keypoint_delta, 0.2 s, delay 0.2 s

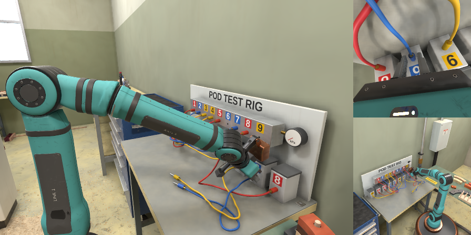R 280 430 656, 55 75 37, -42 -14 90, 27. Camera 479, -1 28 96, 100 2 0

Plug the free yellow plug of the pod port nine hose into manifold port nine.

R479417486497500511490501508
